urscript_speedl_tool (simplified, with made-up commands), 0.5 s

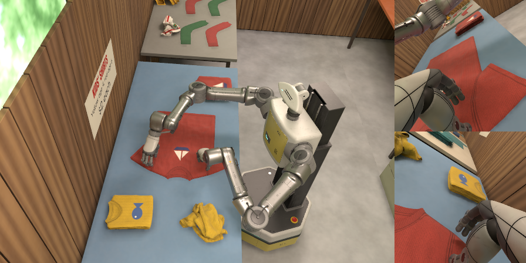R -173 1539 1170, 0 100 0, -40 0 -92, 44, tips 14 21 134, 25 81 135, 6 81 135, -11 82 131. L 111 1535 1147, 0 100 0, 31 0 -95, 44, tips 14 -20 134, 24 -81 135, 6 -81 136, -11 -82 131. Base. Camera 1590, 3 74 67, 100 -4 0

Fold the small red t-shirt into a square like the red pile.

right: speedl(in_tool([0.000, 0.005, 0.005, 0.00, 0.00, 0.00]), a=5)
right: rq_move(147)
right: set_thumb([0.000, 0.000, 0.000])
right: set_index([0.000, 0.000, 0.000])
right: set_middle([0.000, 0.000, 0.000])
right: set_ring([0.000, 0.000, 0.000])
left: speedl(in_tool([0.004, -0.004, 0.011, 0.00, 0.00, 0.04]), a=5)
left: rq_move(145)
left: set_thumb([0.000, 0.000, 0.000])
left: set_index([0.000, 0.000, 0.000])
left: set_middle([0.000, 0.000, 0.000])
left: set_ring([0.000, 0.000, 0.000])
set_base([0.000, 0.000, 0.000])
